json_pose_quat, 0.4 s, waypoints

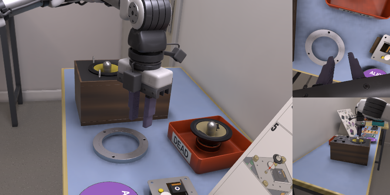R 605 -283 106, 0 0 -100, 28 -96 0, 31. Base. Camera 303 -763 433, 49 75 -44, 86 -51 8
{"arm": {"position": [0.605, -0.283, 0.106], "rotation": [0.000, 0.990, 0.141, 0.000], "gripper": 0.031}, "base": [0.000, 0.000, 0.000]}

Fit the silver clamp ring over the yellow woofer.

{"arm": {"position": [0.605, -0.282, 0.018], "rotation": [0.002, 0.989, 0.148, 0.001]}}
